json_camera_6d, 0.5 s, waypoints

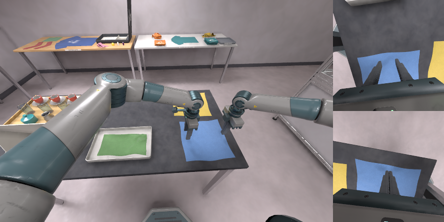R 352 130 753, 0 70 71, 9 71 -70, 1. L 123 134 731, 0 70 71, -9 -71 70, 50. Base. Camera 679, 0 -70 -72
{"right": {"position": [0.352, 0.130, 0.753], "rotation": [0.996, -0.061, 0.062, 0.087, 0.710, -0.699], "gripper": 0.001}, "left": {"position": [0.123, 0.134, 0.731], "rotation": [-0.996, 0.060, -0.062, -0.086, -0.712, 0.697], "gripper": 0.050}, "base": [0.000, 0.000, 0.000]}

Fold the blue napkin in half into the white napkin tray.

{"right": {"position": [0.352, 0.131, 0.754], "rotation": [0.996, -0.061, 0.062, 0.087, 0.712, -0.697], "gripper": 0.005}, "left": {"position": [0.124, 0.144, 0.741], "rotation": [-0.996, 0.062, -0.058, -0.085, -0.715, 0.694], "gripper": 0.050}, "base": [-0.001, 0.000, 0.000]}
